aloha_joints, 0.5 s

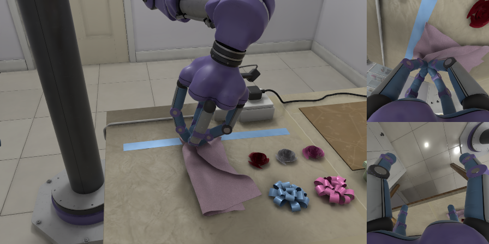R joints 45 -6 66 117 146 22, 708 -204 930, 0 0 -100, -21 98 0, 195, tips 0 -110 179, 109 0 179, 0 109 179, -109 0 179. L joints 30 7 70 155 132 14, 634 242 801, -7 -29 -95, 48 83 -29, 4, tips 0 14 177, 11 -1 176, -1 -10 176, -9 2 175. Camera 1118 30 1217, -76 30 -58, 36 93 0
[0.529, 0.116, 1.226, 2.701, 2.310, 0.244, 0.02, 0.000, 0.014, 0.177, 0.011, -0.001, 0.176, -0.001, -0.010, 0.176, -0.009, 0.002, 0.175, 0.793, -0.097, 1.158, 2.045, 2.550, 0.379, 1.00, 0.000, -0.110, 0.179, 0.109, 0.000, 0.179, 0.000, 0.109, 0.179, -0.109, 0.000, 0.179]

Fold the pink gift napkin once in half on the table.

[0.501, 0.132, 1.234, 2.730, 2.241, 0.432, 0.00, 0.000, 0.006, 0.173, 0.002, 0.000, 0.171, 0.000, -0.001, 0.171, -0.001, 0.000, 0.171, 0.793, -0.097, 1.157, 2.046, 2.549, 0.380, 1.00, 0.000, -0.110, 0.179, 0.109, 0.000, 0.179, 0.000, 0.109, 0.179, -0.109, 0.000, 0.179]
